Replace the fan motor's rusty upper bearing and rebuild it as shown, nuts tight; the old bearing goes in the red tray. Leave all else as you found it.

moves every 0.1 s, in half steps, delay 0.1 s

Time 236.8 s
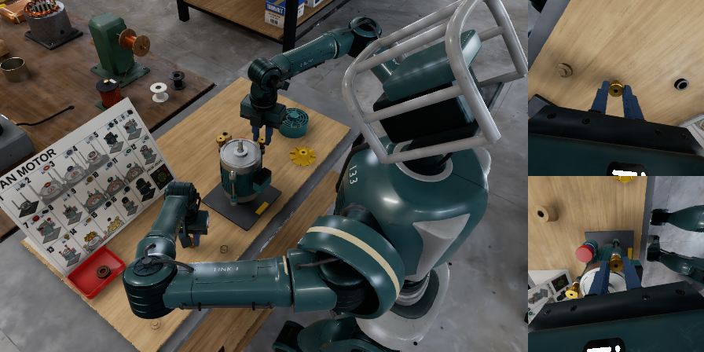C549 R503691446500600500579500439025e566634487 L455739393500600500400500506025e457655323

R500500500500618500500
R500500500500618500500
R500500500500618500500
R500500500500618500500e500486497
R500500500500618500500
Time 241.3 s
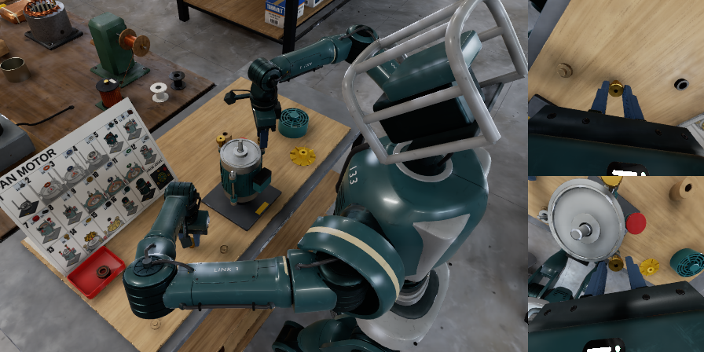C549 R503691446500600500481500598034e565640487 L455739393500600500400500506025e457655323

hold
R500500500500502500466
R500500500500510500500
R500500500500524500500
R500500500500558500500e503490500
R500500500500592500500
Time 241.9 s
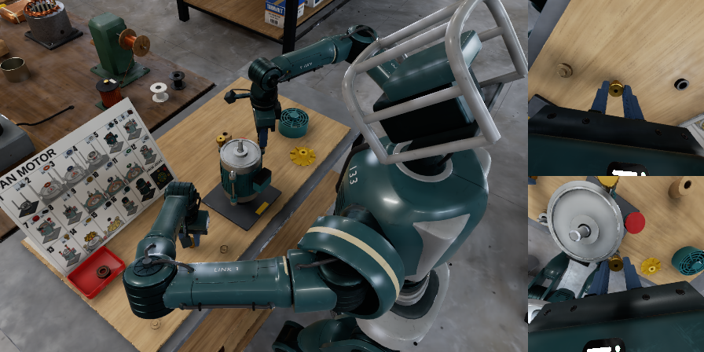C549 R503691446500600500489500599025e566640487 L455739393500600500400500506025e457655323

R500500500500608500500
R500500500498610501500
R500500500498610501500e502488499
R500500500498610501500
R500500500498610501500
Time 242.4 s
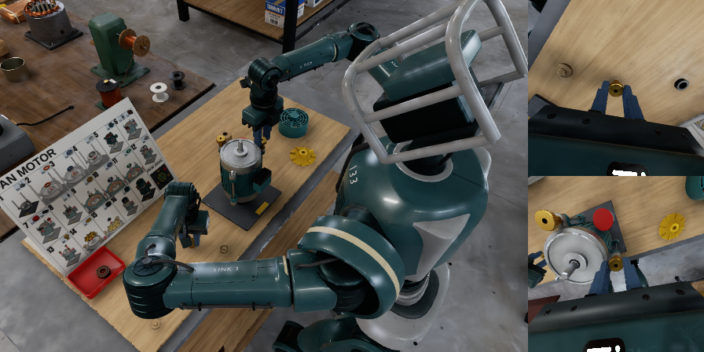C549 R503691446500600500574500567025e566637487 L455739393500600500400500506025e457655323

R500500500498608501500
R500500500501610502500
R500500500501610502500e500486497
R500500500500610503500
R500500500498610501500
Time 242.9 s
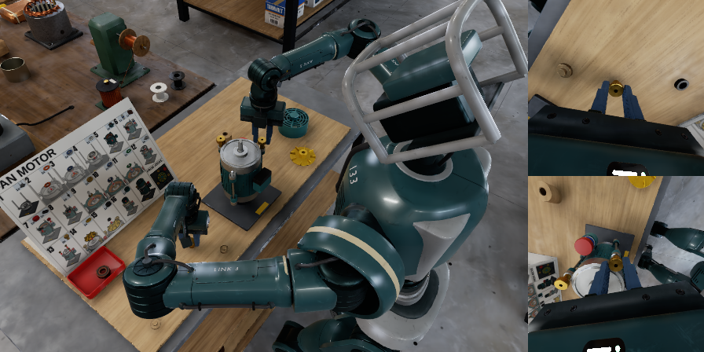C549 R503691446501600500593500463025e566634487 L455739393500600500400500506025e457655323

R500500500500610500500
R500500500500610500500e499484496
R500500500500610500500
R500500500500610500500
R500500500498610501500
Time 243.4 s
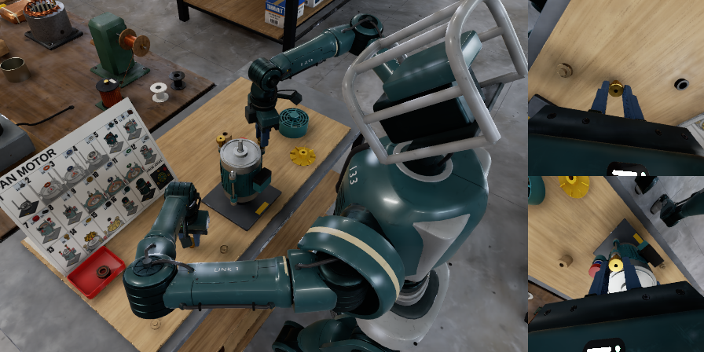C549 R503691446500600500516500401025e566631486 L455739393500600500400500506025e457655323

R500500500498610501500e503484498
R500500500498610501500
R500500500498608501500
R500500500498596501500
R499500498498580501500
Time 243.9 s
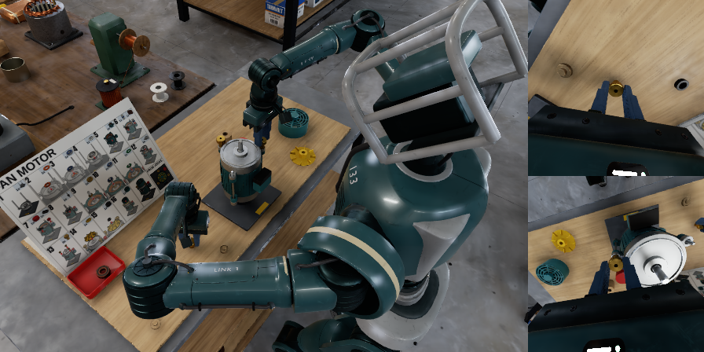C549 R503691446500600500432500426025e566628485 L455739393500600500400500506025e457655323

R499500498498562501500
R499500498498548501500
R500500500498532501500
R500500500500520500500
R499500498500510500500
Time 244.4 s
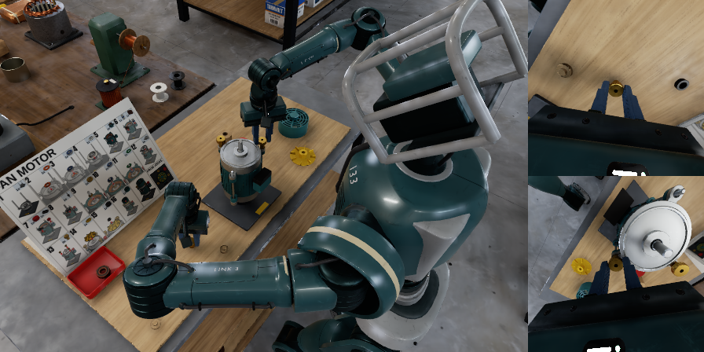C549 R503691446500600500404500473025e566627485 L455739393500600500400500506025e457655323

hold
hold
R499500498500514500500e502492499
R499500498498528501500
R499500498498526501500
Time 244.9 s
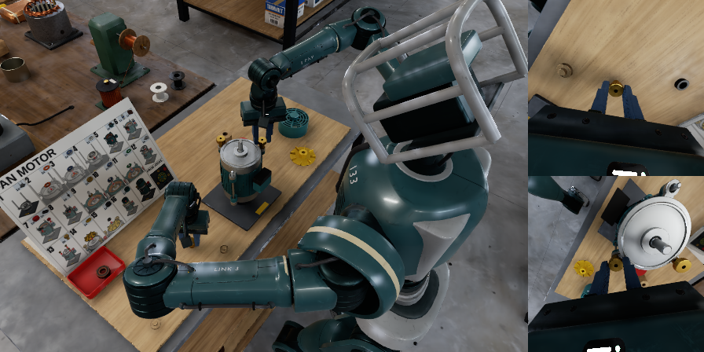C549 R503691446501600500402501479025e566626485 L455739393500600500400500506025e457655323

R499500498500518500500
R499500498501510502500
hold
hold
R499500498498502501515 L500464500500486500500
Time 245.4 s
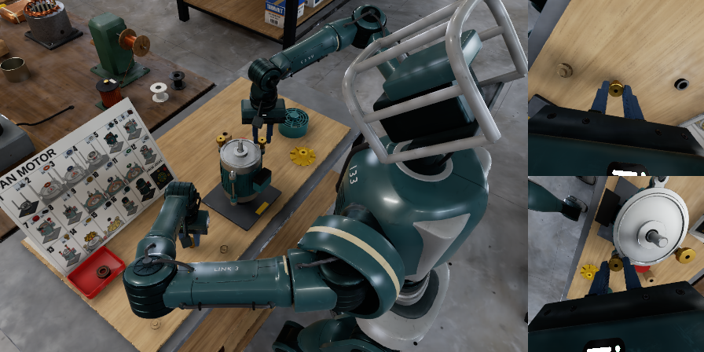C549 R503691446500600500400501492025e566625484 L455739393500600500400500506025e457655323

L501426502500468500500
L506402505500442500500
L515396511499418498500
L523394523500406500500
R501496502 L531396530500406500500e502450523
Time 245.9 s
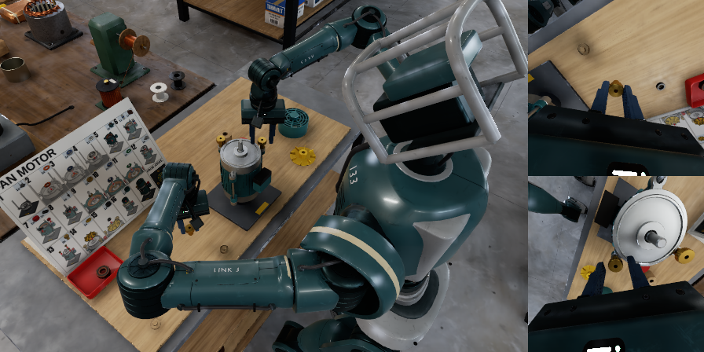C549 R503691446500600500400500493040e566626485 L457721394500600500406500465025e456648321

R501478502 L538400532502406499500e504446527
R504458502500492500500 L540402535502404499500
R513452511500456500500 L545406542500404497500
R525458524502418499500 L552414549499404498500
R538480539502398499500 L562432559500404500500
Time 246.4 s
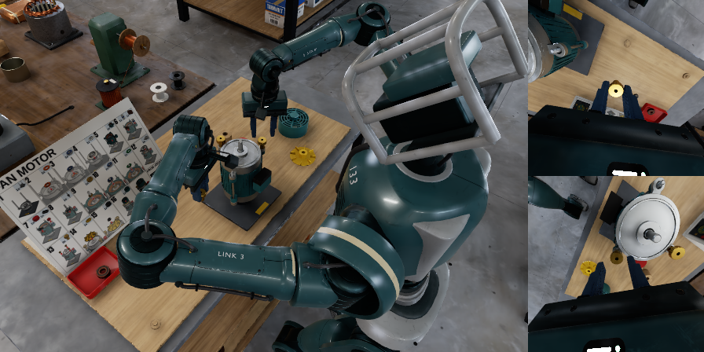C549 R505683448500600500404500472040e571624486 L468691405500600500476500403025e458632332

R547504548500394500500e557520528 L568452564500408500500
R550524550500392500500e561526527 L564476562502418499500
R548534547502392499500 L552494552502434499500
R546540543502392499500 L531502530502462499500
R542546541502392499500 L510500510500486500500
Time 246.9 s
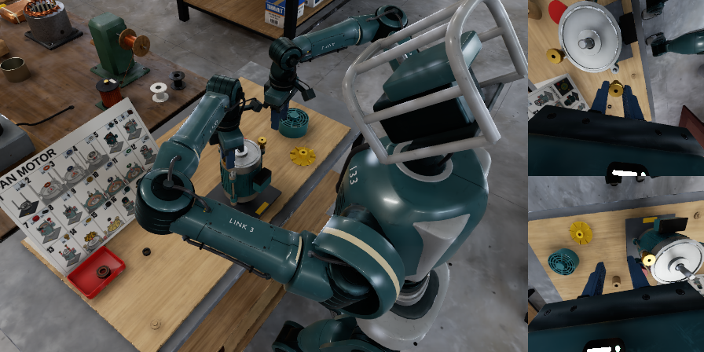C549 R516686459500600500461500408040e583629492 L483683419500600500543500410025e463625346

R540550538502392499500
R537552538502392499500e547530511
R536556536500392500500e547526508
R534558534500392500500e546526506
R534558534502390499500
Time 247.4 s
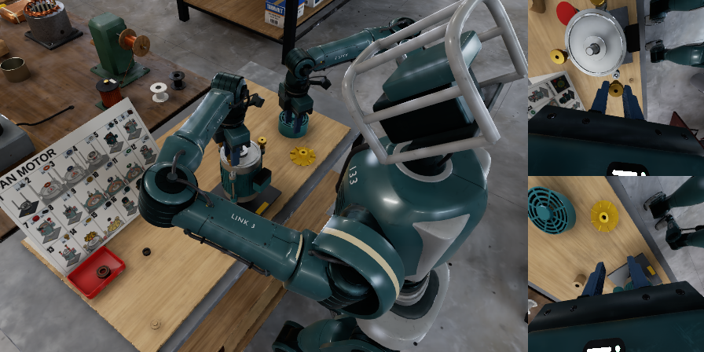C549 R527701470500600500565500424040e599640496 L484683420500600500548500413025e463625348

R536558533502390499500
R533558533502392499500
R532560531502392499500
R527564527500392497500
R522566521500398497500e513516501
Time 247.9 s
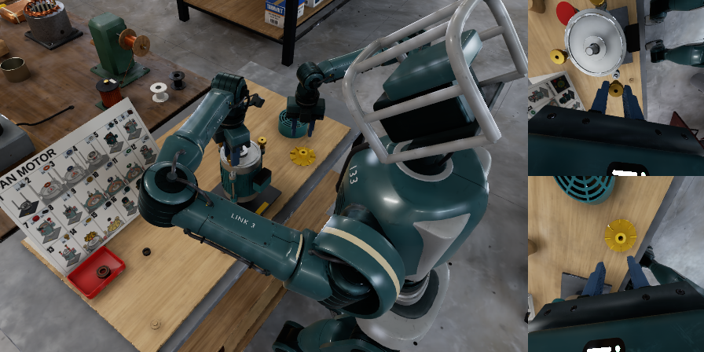C549 R536717479500600500599500514040e608647496 L484683420500600500548500412025e463625348

R514566512500432500500e503512500
R507560507500470500500
R502536503
hold
R500500500
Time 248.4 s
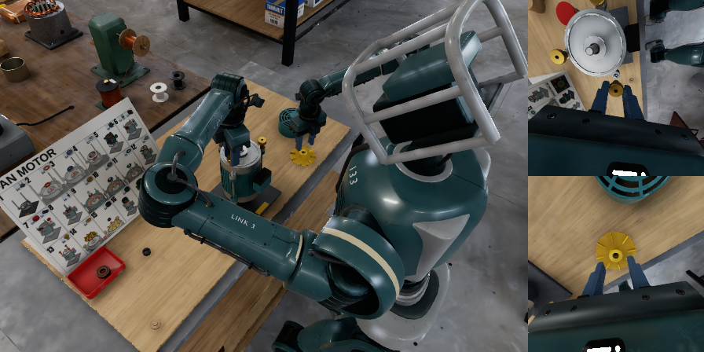C549 R538731481500600500585500553040e607650496 L484683420500600500548500412025e463625348

hold
R500504500 L500504500
R500518500 L500520500500494500500
R499532498 L500534500500490500500
R499534498 L499530498500490500500
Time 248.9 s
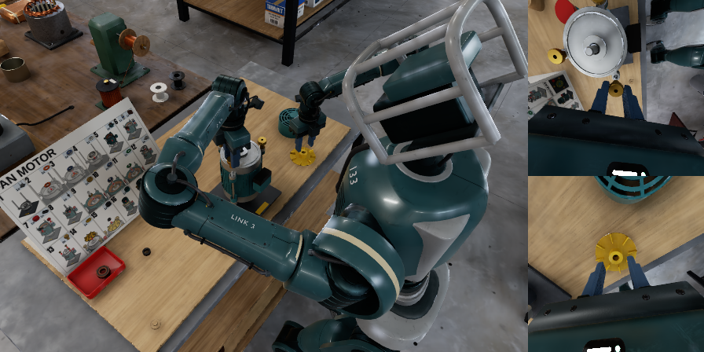C549 R538734481500600500585500553040e607652496 L484687420500600500552500414025e463627348

R500528500 L499520498e499502498
R503522500 L500512500502496499500e500498500
R500518500 L501510502500496500500
hold
R500504500
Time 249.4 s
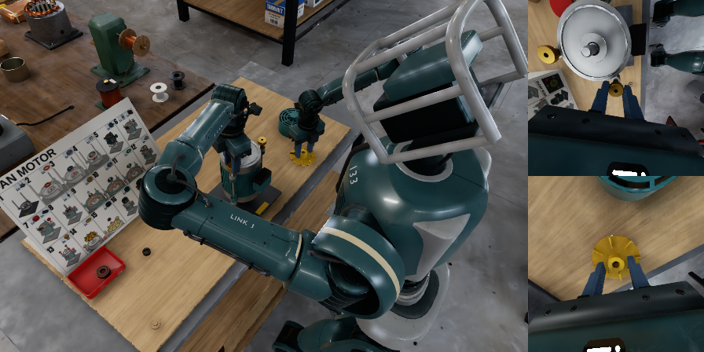C549 R538740481500600500585500553040e605653496 L484691420500600500555500417025e463627348

hold
hold
hold
R500498500500500500461 L500508500
L500514500500508500500
L500510500500548500500
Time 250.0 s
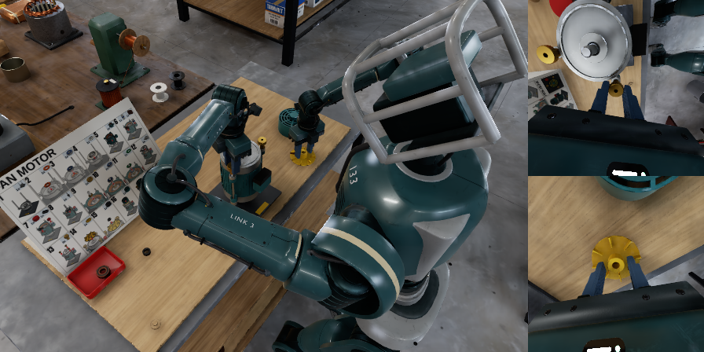C549 R538740481500600500585500553034e605653496 L484691420500600500555500417025e463627348

L502504499500592500500
L502504499500614500500
L503504500500618500500
L503504500500618500500
L503504500498618501500
